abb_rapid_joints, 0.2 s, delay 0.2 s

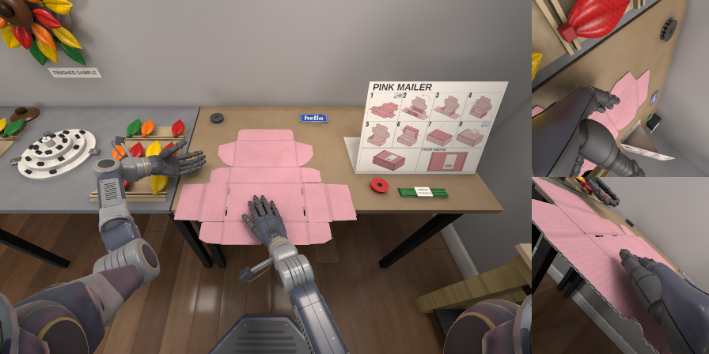R joints 30 -23 -50 98 -17 -24 -1, 412 14 759, 35 13 -93, 87 31 37, 28, tips 56 104 75, 26 140 101, 4 153 102, -18 145 97, -39 120 88. L joints 24 40 10 44 67 -87 63, 627 237 908, 31 -90 31, -44 16 89, 96, tips 15 12 123, 21 -106 124, 4 -107 125, -13 -107 122, -28 -104 102. Torso joints 578. Base. Head 0 52. Camera 108 1 1432, 61 0 -79, 0 -100 0
T_ROB_R: MoveAbsJ [30.5,-23.4,-50.1,98.0,-17.3,-23.9,-0.7], vmax, fine, tool0;
T_ROB_R: g_MoveTo 28.2;
T_ROB_R: Set_thumb [55.5,103.7,74.5];
T_ROB_R: Set_index [26.1,140.4,100.8];
T_ROB_R: Set_middle [4.1,153.3,102.1];
T_ROB_R: Set_ring [-17.9,145.3,97.2];
T_ROB_R: Set_little [-39.2,120.4,88.5];
T_ROB_L: MoveAbsJ [23.7,39.7,10.2,44.3,67.1,-87.0,63.0], vmax, fine, tool0;
T_ROB_L: g_MoveTo 96.0;
T_ROB_L: Set_thumb [15.1,12.2,123.0];
T_ROB_L: Set_index [21.0,-106.0,124.1];
T_ROB_L: Set_middle [4.2,-106.5,125.2];
T_ROB_L: Set_ring [-12.5,-106.9,121.5];
T_ROB_L: Set_little [-28.1,-104.4,102.2];
Set_torso [578.0];
Set_base [0.0,0.0,0.0];
Set_head [0.1,52.1];

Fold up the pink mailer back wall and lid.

T_ROB_R: MoveAbsJ [30.5,-24.8,-47.4,92.1,-20.0,-10.1,-1.0], vmax, fine, tool0;
T_ROB_R: g_MoveTo 28.3;
T_ROB_R: Set_thumb [55.9,103.6,74.8];
T_ROB_R: Set_index [26.8,143.5,96.7];
T_ROB_R: Set_middle [4.9,152.9,102.1];
T_ROB_R: Set_ring [-17.6,144.7,98.0];
T_ROB_R: Set_little [-39.7,122.4,85.4];
T_ROB_L: MoveAbsJ [23.7,39.7,10.2,44.2,67.1,-87.0,62.9], vmax, fine, tool0;
T_ROB_L: Set_thumb [15.1,12.0,123.1];
T_ROB_L: Set_index [21.1,-105.7,124.2];
T_ROB_L: Set_middle [4.2,-106.5,124.9];
